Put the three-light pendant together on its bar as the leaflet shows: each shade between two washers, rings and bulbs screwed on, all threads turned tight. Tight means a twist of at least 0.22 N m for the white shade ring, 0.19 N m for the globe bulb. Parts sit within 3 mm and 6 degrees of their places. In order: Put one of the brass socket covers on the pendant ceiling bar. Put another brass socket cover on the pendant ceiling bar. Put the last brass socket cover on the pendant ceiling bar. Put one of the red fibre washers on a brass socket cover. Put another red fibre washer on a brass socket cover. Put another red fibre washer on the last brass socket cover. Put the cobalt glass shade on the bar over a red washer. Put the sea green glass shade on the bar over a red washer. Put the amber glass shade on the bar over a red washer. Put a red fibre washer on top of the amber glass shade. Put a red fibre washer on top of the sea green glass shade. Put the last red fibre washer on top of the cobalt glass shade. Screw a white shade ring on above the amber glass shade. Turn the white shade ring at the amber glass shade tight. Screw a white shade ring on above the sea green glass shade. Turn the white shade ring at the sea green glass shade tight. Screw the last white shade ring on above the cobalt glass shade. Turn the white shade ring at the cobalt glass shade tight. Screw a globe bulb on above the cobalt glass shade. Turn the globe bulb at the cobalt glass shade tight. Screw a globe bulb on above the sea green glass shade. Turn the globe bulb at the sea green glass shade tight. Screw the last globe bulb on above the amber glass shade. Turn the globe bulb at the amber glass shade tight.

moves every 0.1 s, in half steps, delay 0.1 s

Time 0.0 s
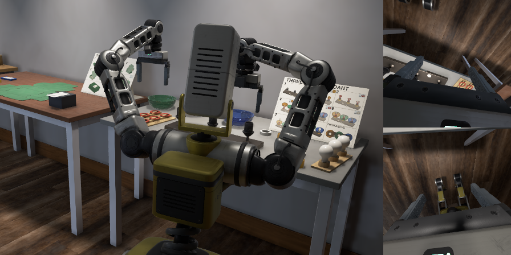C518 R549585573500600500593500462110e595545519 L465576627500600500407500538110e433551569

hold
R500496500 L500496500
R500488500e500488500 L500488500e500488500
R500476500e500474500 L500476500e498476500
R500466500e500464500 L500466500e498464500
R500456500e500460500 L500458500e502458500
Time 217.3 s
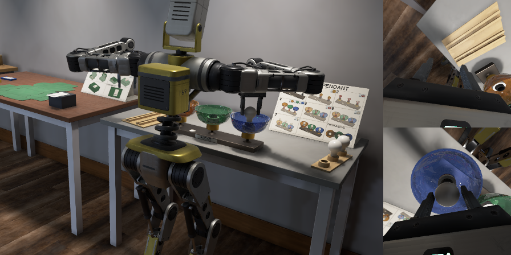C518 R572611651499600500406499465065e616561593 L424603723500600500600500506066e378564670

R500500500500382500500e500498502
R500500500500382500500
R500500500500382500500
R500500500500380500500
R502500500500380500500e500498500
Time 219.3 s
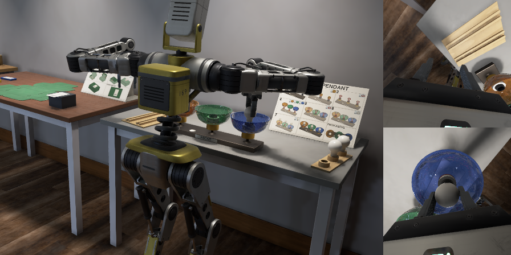C518 R572611651500600500518500402054e616562594 L424603723500600500600500506066e378565670

R500500502500620500500
R500500502500620500500
R500500502500620500500
R500500502500618500500
R500500502500618500500
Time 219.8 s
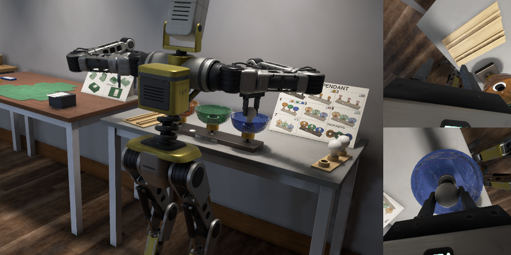C518 R572611650500600500414500449054e616561593 L424603723500600500600500506066e378564670

R501500504500620500500e502492500
R501500504502620500500
R501500504502620500500
R502500502500618500500
R502500502500618500500
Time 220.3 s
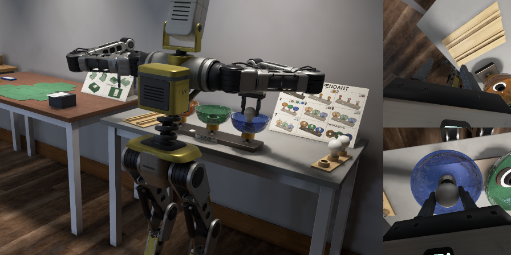C518 R572612650500600500416500555054e616561593 L424603723500600500600500506066e378564670

R504500503500620500500
R504500503500620498500e502494502
R504500503500620498500
R504500503500620498500
R504500501500592500500
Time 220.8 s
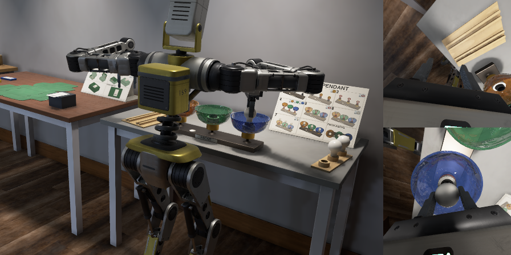C518 R571612651500600500512500599054e616561594 L424603723500600500600500506066e378564670

R504500501500546500500
hold
hold
R504500501500500498511
hold
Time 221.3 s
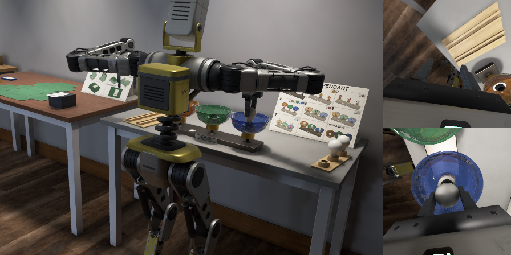C518 R571612651500600500552500585054e616561594 L424603723500600500600500506066e378564670

hold
hold
R498500500500490500500
R498500500500450500500
R500500500500406500500e500496500
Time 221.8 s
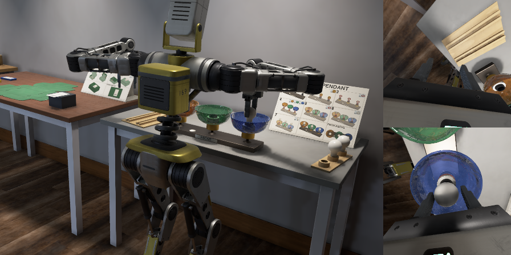C518 R572612651500600500550499587065e616561594 L424603723500600500600500506066e378564670

R500500500500384500500
R500500500500382500500
R500500500500382500500
R500500500500382500500
R500500500500380500500e500496502
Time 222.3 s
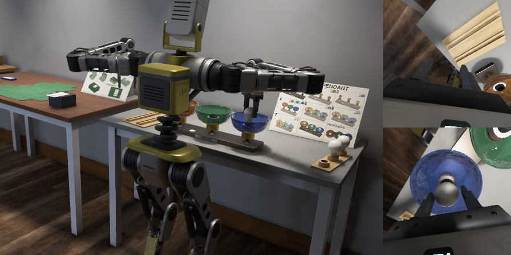C518 R572612651500600501464499593065e616561593 L424603723500600500600500506066e378564670

R500500500500380500500
R500500500500382500500
R500500500500382500500
R500500500500380500500
R500500500500380500500e502494498
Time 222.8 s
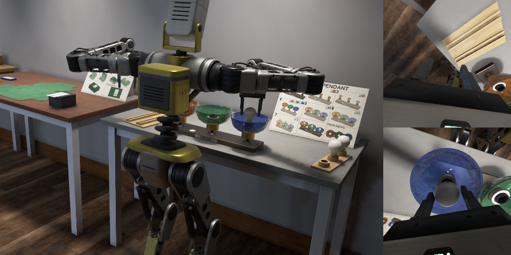C518 R572612651500600500400500498065e616562594 L424603723500600500600500506066e378564670

R500500500500382500500
R500500500500382500500
R500500500500380500500
R500500500500380500500
R500500500500382500500
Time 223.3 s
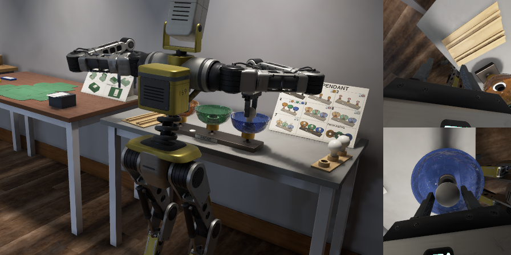C518 R572612651500600500458500409065e616562594 L424603723500600500600500506066e378564670

R500500500500382500500e503496496
R500500500500382500500
R500500500500382500500
R500500500500380500500
R500500500500388500486
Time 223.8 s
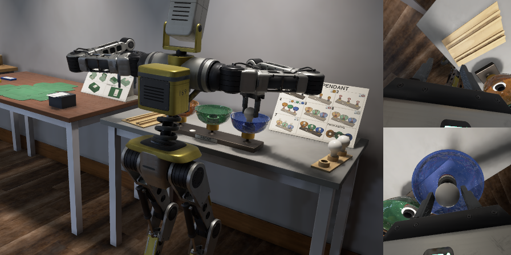C518 R572612651500600500562500422065e616562594 L424603723500600500600500506066e378564670

R500500500500430500500
hold
hold
R500500500498508500496
R500500500498550500500e502490500
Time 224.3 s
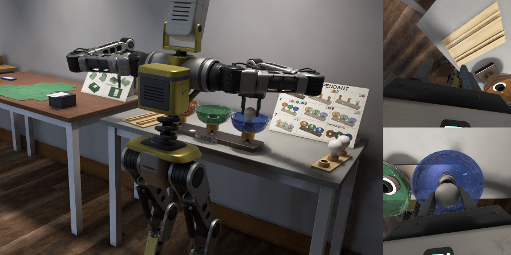C518 R572612651500600500593500464054e616563594 L424603723500600500600500506066e378564670

R500502500500594500500
R500502500500614500500
R500502500500618500500
R500502500500620500500
R500502500500620500500
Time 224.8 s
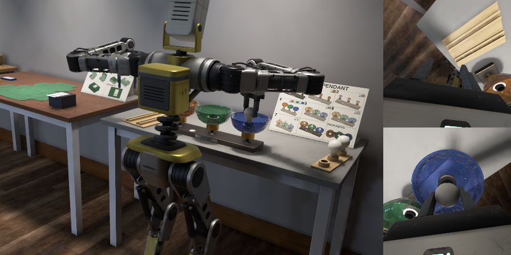C518 R572612651500600500540500408054e616562594 L424603723500600500600500506066e378564670

R500502500500618500500e500494500
R500502502500618500500
R500502502500620500500
R500502502500620500500
R500502502500620500500
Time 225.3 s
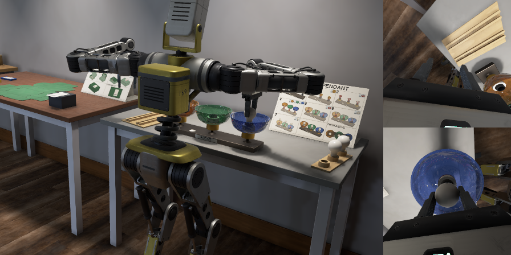C518 R572612650500600500435500424054e616562593 L424603723500600500600500506066e378565670

R500502502500618500500
R499502504500618500500e502492500
R501502504500620500500
R501502504500620500500
R501502504502620500500
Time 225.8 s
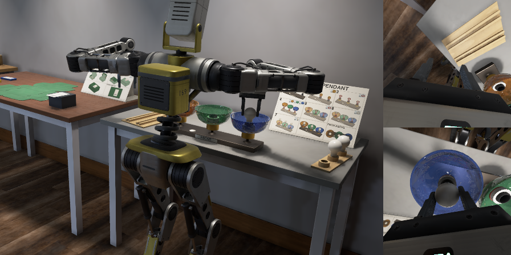C518 R572612650500600500403500524054e616561593 L424603723500600500600500506066e378564670

R501502504502620500500
R504502503500618500500
R504502503500618500500e500496500
R504502503500620498500
R504502503500620498500
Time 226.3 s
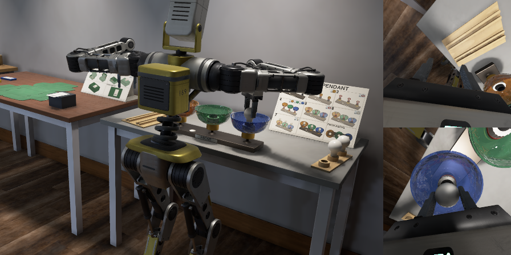C518 R571612651499600500478500598054e616561593 L424603723500600500600500506066e378564670

R504502503500612498500
R504500501500570500500
R504500501500526500500
hold
hold
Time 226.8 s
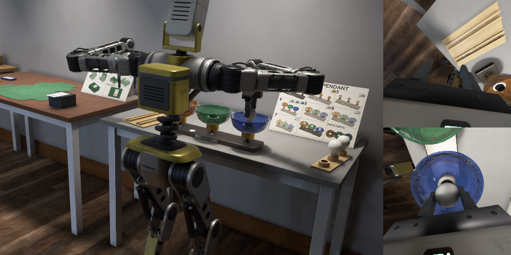C518 R571612651500600500552500586054e616562594 L424603723500600500600500506066e378564670

R504500501500500498511
hold
hold
hold
R500500500500490500500
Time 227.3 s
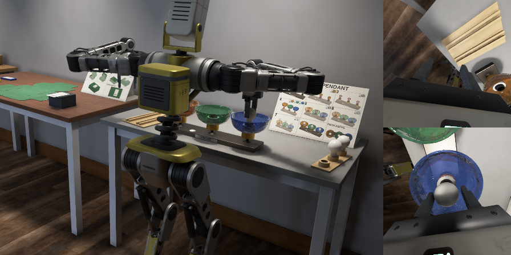C518 R572612651500600501552499585065e616561593 L424603723500600500600500506066e378564670

R500500500500450500500
R500500500500408500500e500496500
R500500500500388500500
R500500500500384500500
R500500500500384500500
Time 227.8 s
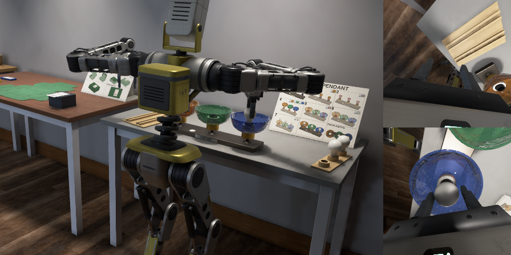C518 R572612651500600501487499599065e616561593 L424603723500600500600500506066e378564670

R500500500500384500500e500496500
R500500500500384500500
R500500500500384500500
R500500500500384500500
R500500500500384500500
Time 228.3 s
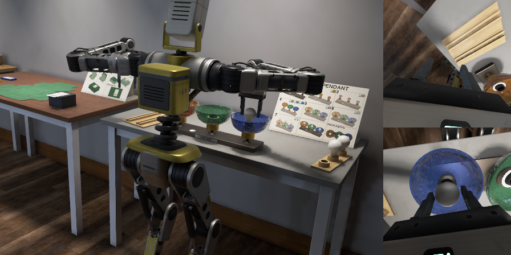C518 R572612651500600500410499545065e616561593 L424603723500600500600500506066e378564670

R500500500500384500500e500496502
R500500500500384500500
R500500500500384500500
R498500500500384500500
R500500500500384500500
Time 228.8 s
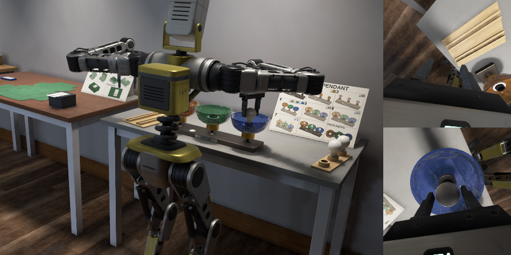C518 R572612651500600500426500433065e616562594 L424603723500600500600500506066e378564670

R500500500500384500500e503496496
R500500500500384500500
R500500500500384500500
R500500500500384500500
R500500500500392500486
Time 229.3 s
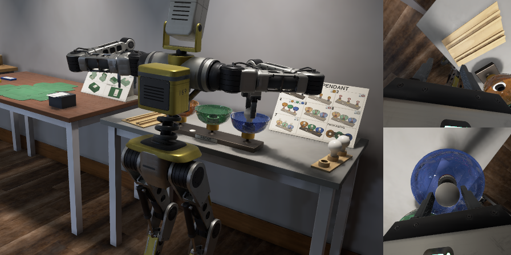C518 R572612651500600500514500401065e616562594 L424603723500600500600500506066e378564670

R500500500500432500500
R500500500500474500500
hold
R500500500500508500496
R500500500500550500500e500492502
